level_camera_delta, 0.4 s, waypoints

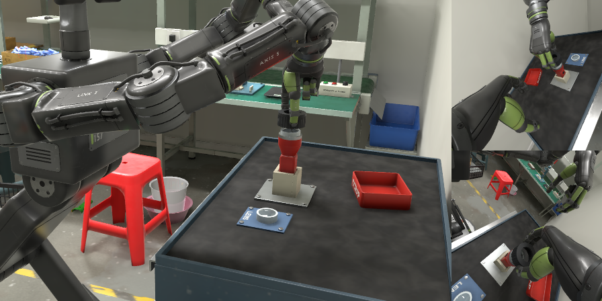R 140 283 1029, 1 100 -1, 1 1 100, 49, tips 15 14 124, 24 78 125, 6 79 126, -10 43 56, -22 42 51. L 145 210 1223, 3 100 -2, -66 3 75, 73, tips 15 -2 124, 24 -89 125, 6 -92 125, -10 -40 66, -21 -39 60. Base. Camera 458, 1 33 94, 100 -3 0

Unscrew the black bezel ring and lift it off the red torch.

R510489436500528500485t502517497i499492499m500492498r500499500l501500500 L496520409500500500483t500487500i499508500m500509500r500500499l500500499 B500500500
